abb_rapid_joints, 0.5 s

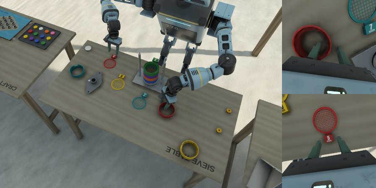R joints 132 91 -114 135 70 -71 46, 388 -395 59, 26 -1 -97, 2 -100 1, 53. L joints 118 25 -103 79 88 -61 12, 621 106 24, 18 -18 -97, -69 -72 0, 53. Torso joints 366. Base. Camera 1297 247 1241, -48 -22 -85, -42 91 1
T_ROB_R: MoveAbsJ [132.0,90.7,-114.2,134.5,69.8,-71.3,46.1], vmax, fine, tool0;
T_ROB_R: g_MoveTo 52.9;
T_ROB_L: MoveAbsJ [118.1,25.2,-103.3,79.5,87.9,-61.2,11.6], vmax, fine, tool0;
T_ROB_L: g_MoveTo 52.9;
Set_torso [366.2];
Set_base [0.0,0.0,0.0];

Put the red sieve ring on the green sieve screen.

T_ROB_L: MoveAbsJ [118.2,25.5,-103.4,80.1,87.3,-60.9,12.1], vmax, fine, tool0;
T_ROB_L: g_MoveTo 0.0;
